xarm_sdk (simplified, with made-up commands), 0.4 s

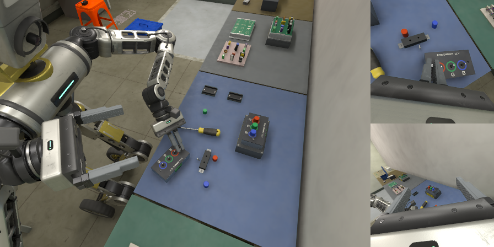R 397 -167 1088, 81 58 -12, 59 -81 1, 110. L 434 3 749, 50 -49 -72, -70 -71 -1, 7. Base. Camera 560 -324 1382, -17 56 -81, 97 23 -4
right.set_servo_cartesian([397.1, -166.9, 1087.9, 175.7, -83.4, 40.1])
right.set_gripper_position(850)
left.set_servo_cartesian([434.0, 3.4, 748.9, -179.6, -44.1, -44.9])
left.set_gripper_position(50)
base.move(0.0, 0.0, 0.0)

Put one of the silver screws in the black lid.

left.set_servo_cartesian([434.0, 3.5, 748.8, -180.1, -44.4, -44.5])
left.set_gripper_position(166)
